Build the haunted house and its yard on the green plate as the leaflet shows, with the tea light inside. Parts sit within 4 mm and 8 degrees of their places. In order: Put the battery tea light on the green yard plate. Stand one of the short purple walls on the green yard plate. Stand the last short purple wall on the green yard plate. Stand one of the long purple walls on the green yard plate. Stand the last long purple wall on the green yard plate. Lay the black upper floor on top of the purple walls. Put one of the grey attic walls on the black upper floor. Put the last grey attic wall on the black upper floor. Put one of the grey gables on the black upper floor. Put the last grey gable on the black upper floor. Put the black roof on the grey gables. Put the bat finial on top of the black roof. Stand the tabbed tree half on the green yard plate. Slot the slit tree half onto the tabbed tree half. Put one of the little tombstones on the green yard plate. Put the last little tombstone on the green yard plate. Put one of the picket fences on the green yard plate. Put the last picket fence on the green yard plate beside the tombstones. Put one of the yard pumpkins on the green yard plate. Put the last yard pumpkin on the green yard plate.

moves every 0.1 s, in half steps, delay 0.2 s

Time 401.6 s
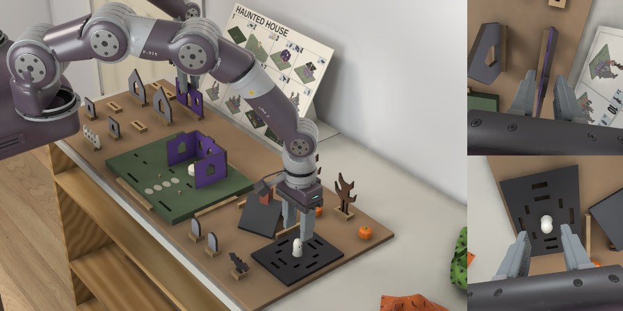C533 R528759573500600501440500580044e477653578 L463756734500600500581500559027e413661706

L498498500500500498472
hold
hold
hold
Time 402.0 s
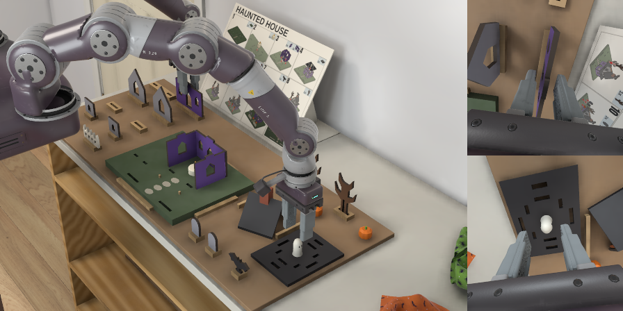C533 R528758573500600501440500580044e477653578 L463757734500600500581500559020e413661705

L496496500
L496484500
L498466496
L500442480
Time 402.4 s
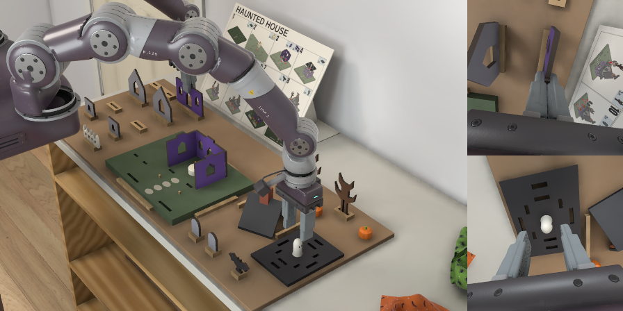C533 R528759573500600501440500580044e477653578 L463757734501600500581499559005e413661706

L505426459
L512424427500500502500
L516436400
L516448384
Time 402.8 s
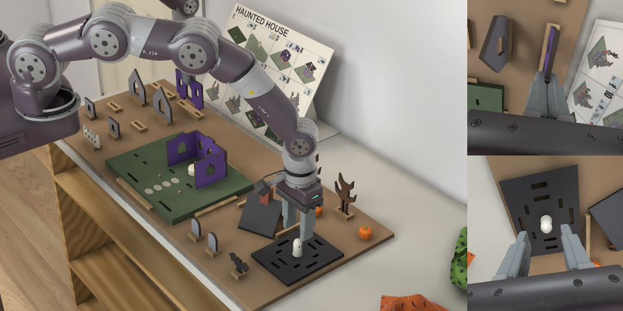C533 R528758573500600501440500580044e477653578 L464747730501600501581499559005e413650703

L514458380
L508462379
L500462378
L492462376
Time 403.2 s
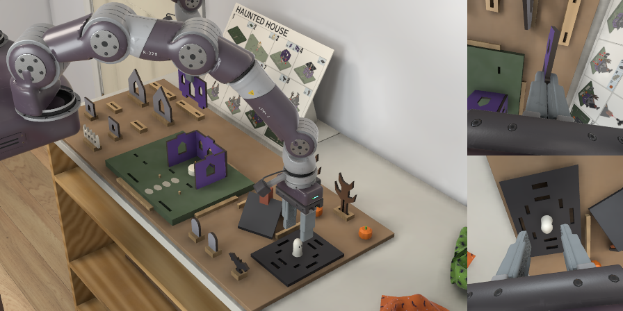C533 R528759573500600501440499580044e477653578 L468736708501600501581499559005e415637690

L485464375
L480466377
L474466378
L473470376
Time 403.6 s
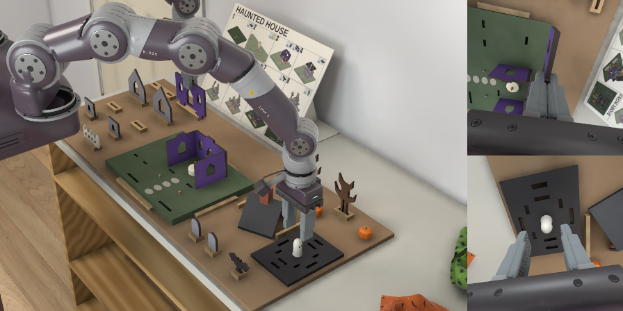C533 R528759573500600501440500580044e477653578 L467728683501600501581499559005e413627675

L474478380
L479496391
L484518409
L491554437
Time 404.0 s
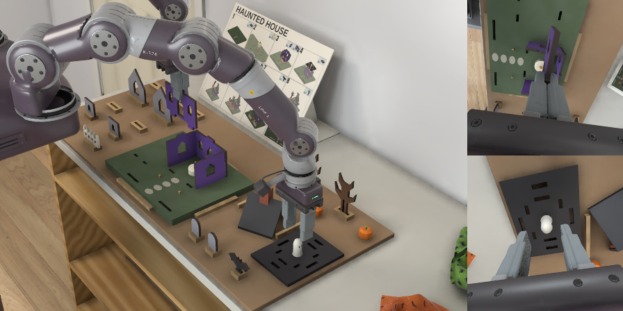C533 R528758573500600501440500580044e477653578 L462723658501600501581499559005e409620661

L496586458
L498606478
L497606488
L496582496
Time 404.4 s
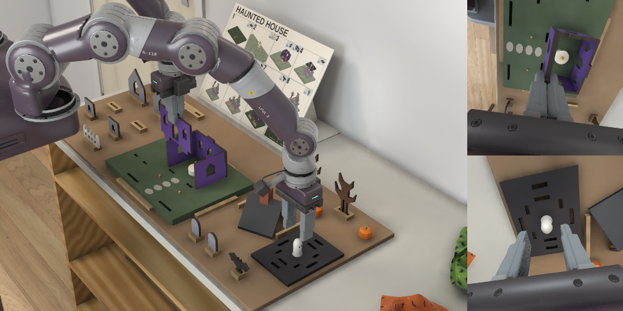C533 R528758573500600501440500580044e477653578 L460733643500600500581500559005e412627653

L496552498
L496524500
hold
hold
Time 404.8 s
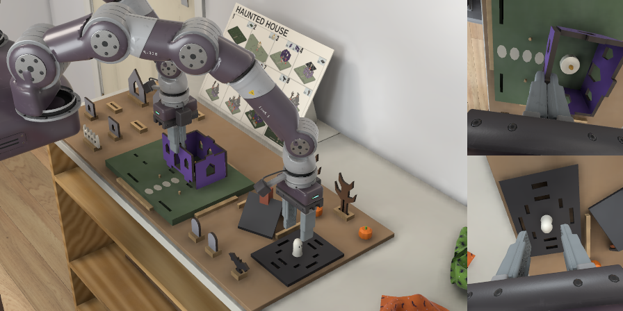C533 R528759573500600501440500580044e477653578 L461750642500600500581500559005e417640651

hold
L500502502
L504504504
L502504504
L500504502
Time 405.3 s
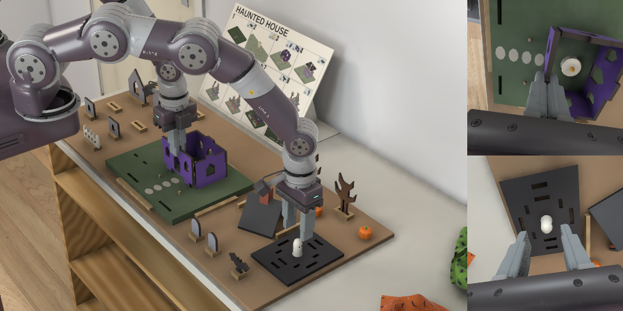C533 R528758573500600501440500580044e477653578 L461751642500600500581500559005e417641651

L498506502
L496508500
L496514500
L496518500
